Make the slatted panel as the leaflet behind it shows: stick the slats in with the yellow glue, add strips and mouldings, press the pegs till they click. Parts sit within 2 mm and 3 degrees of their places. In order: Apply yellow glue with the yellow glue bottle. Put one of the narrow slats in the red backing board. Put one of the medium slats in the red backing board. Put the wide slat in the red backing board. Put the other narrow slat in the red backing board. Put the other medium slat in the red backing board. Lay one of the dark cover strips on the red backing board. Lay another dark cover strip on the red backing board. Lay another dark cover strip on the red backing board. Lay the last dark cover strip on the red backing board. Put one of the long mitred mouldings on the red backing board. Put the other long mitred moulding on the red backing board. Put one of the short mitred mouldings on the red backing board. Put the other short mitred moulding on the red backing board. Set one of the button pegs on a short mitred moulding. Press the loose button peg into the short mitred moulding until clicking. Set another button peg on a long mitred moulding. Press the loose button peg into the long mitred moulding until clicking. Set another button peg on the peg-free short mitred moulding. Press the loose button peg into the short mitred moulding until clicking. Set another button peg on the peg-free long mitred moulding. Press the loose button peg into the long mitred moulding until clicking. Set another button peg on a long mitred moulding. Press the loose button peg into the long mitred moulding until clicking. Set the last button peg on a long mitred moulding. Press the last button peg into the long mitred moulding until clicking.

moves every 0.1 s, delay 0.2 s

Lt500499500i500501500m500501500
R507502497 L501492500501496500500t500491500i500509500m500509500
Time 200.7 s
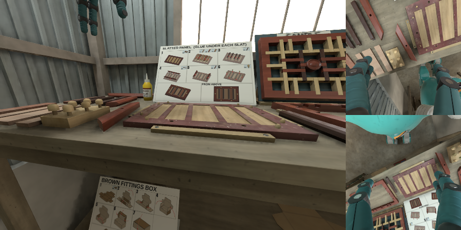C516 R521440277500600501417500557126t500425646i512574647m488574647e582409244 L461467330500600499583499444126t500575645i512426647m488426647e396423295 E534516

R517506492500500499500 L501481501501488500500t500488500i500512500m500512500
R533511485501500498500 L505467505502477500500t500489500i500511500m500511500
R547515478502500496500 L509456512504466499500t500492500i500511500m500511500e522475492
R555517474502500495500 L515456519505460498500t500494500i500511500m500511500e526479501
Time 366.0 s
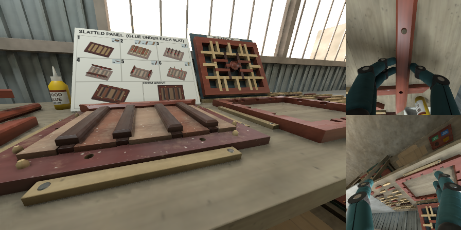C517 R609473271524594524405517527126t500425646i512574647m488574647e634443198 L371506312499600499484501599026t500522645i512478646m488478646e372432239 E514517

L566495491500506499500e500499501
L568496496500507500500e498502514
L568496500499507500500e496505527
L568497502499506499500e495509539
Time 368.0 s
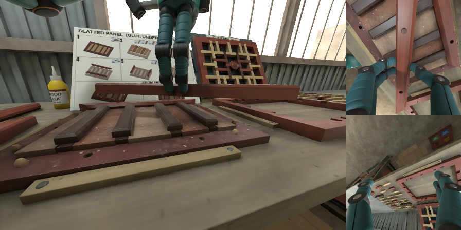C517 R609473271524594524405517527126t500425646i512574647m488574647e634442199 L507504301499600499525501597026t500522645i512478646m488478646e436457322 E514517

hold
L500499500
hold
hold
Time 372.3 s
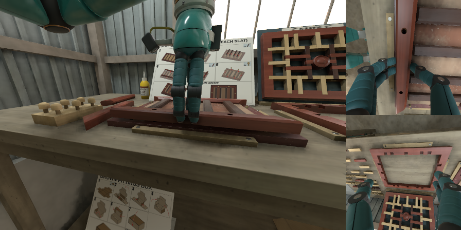C517 R609473271524594524405517527126t500425646i512574647m488574647e634442198 L509516302499600499525501597026t500522645i512478646m488478646e438464323 E514517

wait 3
Lt500489496i500508498m500508497
Lt500501500i500501500m500501500
Lt500502500i500499500m500499500
Lt500503500i500498500m500498500
Lt500503500i500497500m500497500
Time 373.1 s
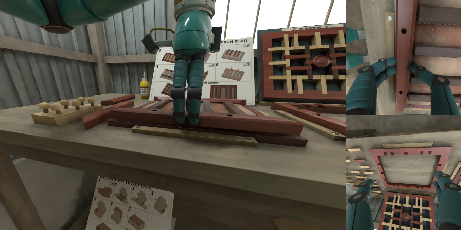C517 R609473271524594524405517527126t500425646i512574647m488574647e634443198 L509516302499600499525501597029t500523645i512477647m488477646e438464323 E514517

hold
hold
Lt500501500
Lt500501500
hold
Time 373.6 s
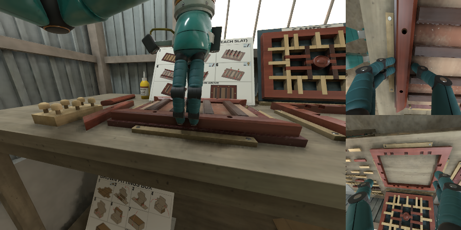C517 R609473271524594524405517527126t500425646i512574647m488574647e634442198 L509516302499600499525501597035t500526645i512474647m488475646e438464323 E514517

hold
L498489502t500503500i500498500m500498500
L494477507500503500500t500504500
L482474522500510500500t500502500i500498500m500498500
L469478537500517501500
L462483546499522500500
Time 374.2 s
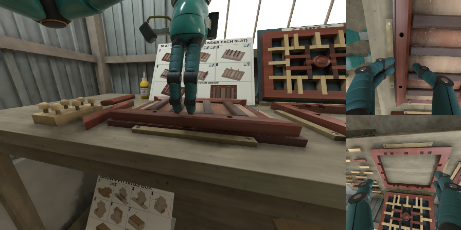C517 R609473271524594524405517527126t500425646i512574647m488574647e633443198 L506508306499600499531501595040t500529645i512473647m488473646e433461322 E514517

L459488549500525500500
L459493550500528501500
L459495550500530501500
L459496550500532500500
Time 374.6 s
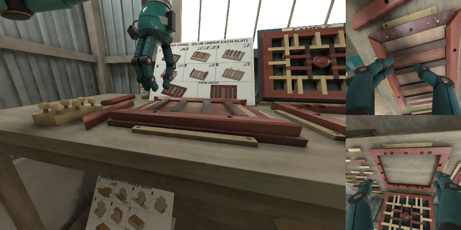C517 R609473271524594524405517527126t500425646i512574647m488574647e634443198 L489503327499600499563502578040t500529645i512472647m488472646e417460318 E514517

L458496550501532500500
L459496550501532500500e486496493
L459496550500532501500e490495494
L459496550501531501500
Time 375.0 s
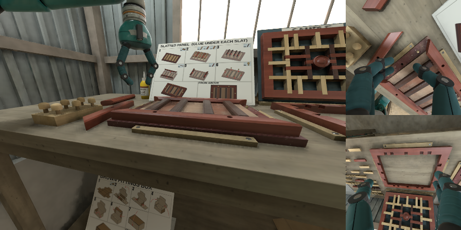C517 R609473271524594524405517527126t500425646i512574647m488574647e634443198 L471501349499600499591502541040t500529645i512472647m488472646e408459314 E514517

L460498550501529500500
L461501548500526500500
L465504544500522501500
L473507534501517501500
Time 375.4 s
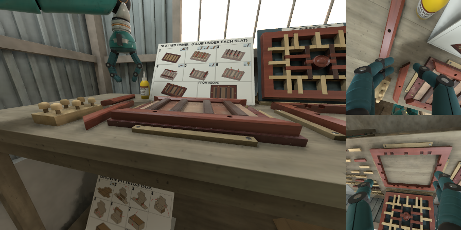C517 R609473271524594524405517527126t500425646i512574647m488574647e634443198 L454500370499600499600501501040t500529645i512472647m488472646e408459314 E514517

L481509524501512501500
L490510514501507501500
L497510506501503500500
L500507502
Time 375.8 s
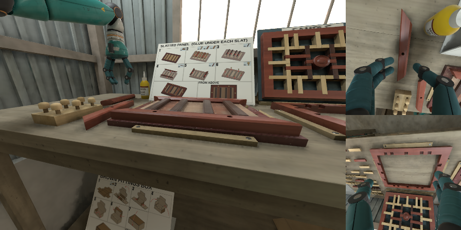C517 R609473271524594524405517527126t500425646i512574647m488574647e634443198 L445503381498600499598502482040t500529645i512472647m488472646e412460316 E514517

L500504501
hold
hold
hold
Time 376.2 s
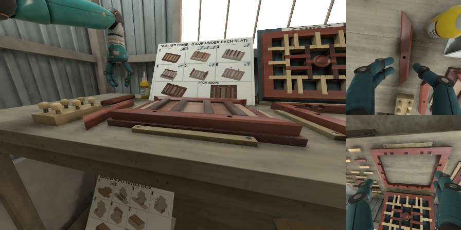C517 R609473271524594524405517527126t500425646i512574647m488574647e634443198 L445506382498600500598502481040t500529645i512472647m488472646e412461316 E514517

L502511500
L503522500501501500500
L502528500
L501526500
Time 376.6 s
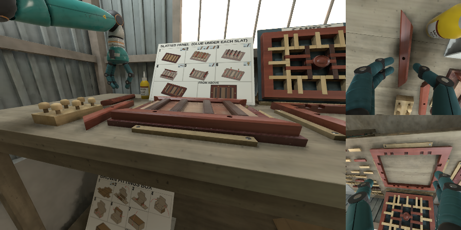C517 R609473271524594524405517527126t500425646i512574647m488574647e634443198 L446510382498600500598502481040t500529645i512472647m488472646e412463316 E514517

L501520500
L501513500
L501506500
L500504500
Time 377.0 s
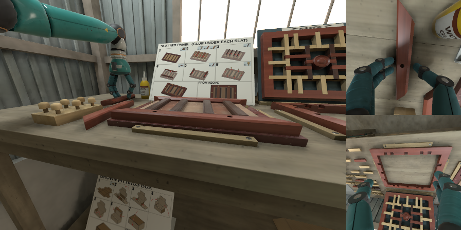C517 R609473271524594524405517527126t500425646i512574647m488574647e634443198 L446519382498600501598502481040t500529645i512472647m488472646e411467316 E514517

hold
hold
hold
Lt500496500i500505500m500505500
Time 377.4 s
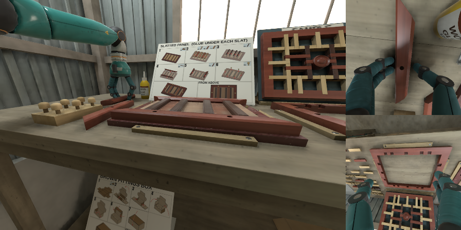C517 R609473271524594524405517527126t500425646i512574647m488574647e634443198 L446520382498600501598502481040t500529645i512472647m488472646e411467316 E514517

hold
Lt500496500i500505500m500505500
Lt500496500i500505500m500505500
Lt500496500i500505500m500505500
Lt500500501i500501500m500501500
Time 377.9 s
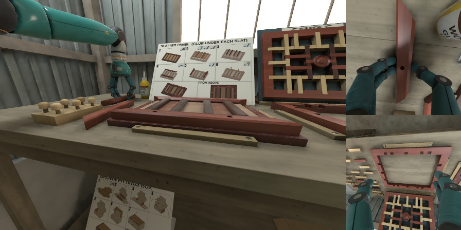C517 R609473271524594524405517527126t500425646i512574647m488574647e634443198 L446520382498600501598502481029t500524645i512478647m488478647e411467316 E514517

Lt500492498i500506498m500506498
L500500500t500484494i500512495m500512496
Lt500478491i500517494m500516494
Li500516494
Li500517494m500517494
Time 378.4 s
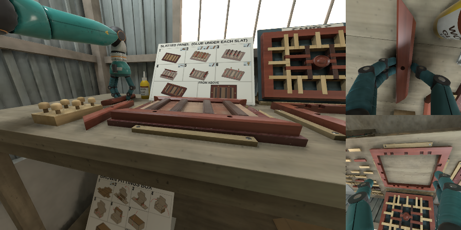C517 R609473271524594524405517527126t500425646i512574647m488574647e634442198 L446520382498600501598502481027t500523645i512479646m488479646e411467316 E514517

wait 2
L500488500
L500475497
L501461487500501500500
L501455475
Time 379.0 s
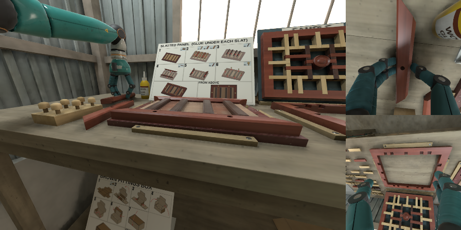C517 R609473271524594524405517527126t500425646i512574647m488574647e634442198 L446515382498600501598502481026t500523645i512479646m488479646e411465316 E514517

L501467459500501500500
L504485446499501500500
L511498441499501500500
L520503443499502500500
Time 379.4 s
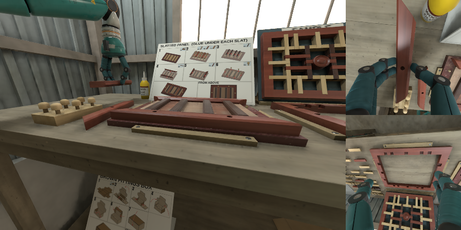C517 R609473271524594524405517527126t500425646i512574647m488574647e634443198 L447502366498600501598502479026t500523645i512479646m488479646e400459309 E514517

L534506451e496498498
L545507461499501500500e511500509
L549507471499501500500
L546509477
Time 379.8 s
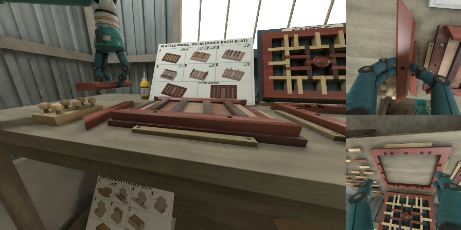C517 R609473271524594524405517527126t500425646i512574647m488574647e634443198 L460504344497600502597503477026t500523645i512479646m488479646e397458307 E514517

L536509484499501500500
L525511489
L513511494
L505509498
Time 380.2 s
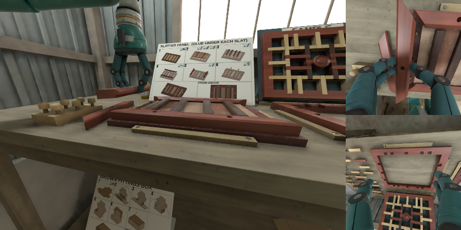C517 R609473271524594524405517527126t500425646i512574647m488574647e634442198 L475508337497600501597503476026t500523645i512479646m488479646e406461313 E514517

L501506500
L501503500500500499500
L500501500
hold
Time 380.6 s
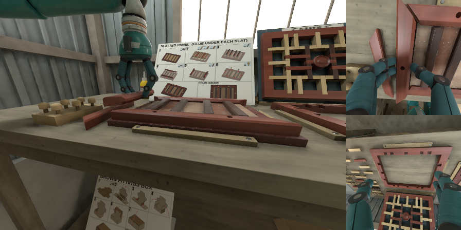C517 R609473271524594524405517527126t500425646i512574647m488574647e634442198 L477511336497600500597503476026t500523645i512479646m488479646e407463314 E514517

L500500500
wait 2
L504505499
L507510499
L507511499
